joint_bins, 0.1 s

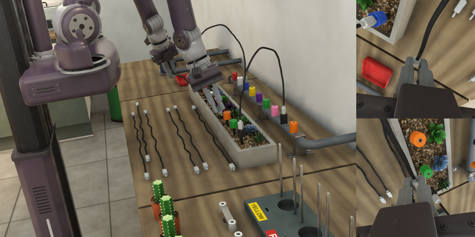R joints -15 27 39 107 -116 15 47, 411 -150 137, 28 -17 -95, 95 -10 30, 11. L joints 24 -4 87 80 -93 6 -7, 354 343 120, 23 21 -95, -93 -23 -28, 11. Torso joints 835. Base. Camera 133 -1293 589, 13 92 -37, 98 -18 -12

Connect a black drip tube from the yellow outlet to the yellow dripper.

130 112 148 114 117 119 146 0 137 127 124 131 129 115 127 0 128 128 128 128
